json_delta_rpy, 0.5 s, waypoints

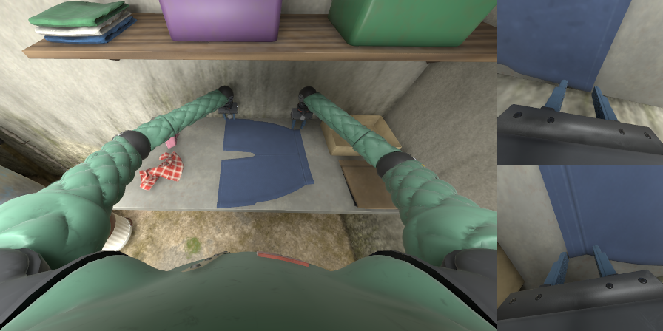R 905 -298 871, 0 0 -100, 0 100 0, 47. L 995 120 871, 31 0 -95, 0 100 0, 47. Base. Head 0 55. Camera 140 -2 1572, 56 0 -83, 0 -100 0

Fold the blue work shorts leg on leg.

{"right": {"position": {"x": 5.0, "y": -0.6, "z": -33.0}, "rotation": {"roll": -0.1, "pitch": -0.1, "yaw": 0.0}}, "left": {"position": {"x": 17.6, "y": 2.4, "z": -30.9}, "rotation": {"roll": -0.4, "pitch": 0.1, "yaw": 0.5}}, "base": {"forward": 0.1, "left": 0.1, "turn_left": 0.0}, "head": {"pan": 0.2, "tilt": 0.0}}
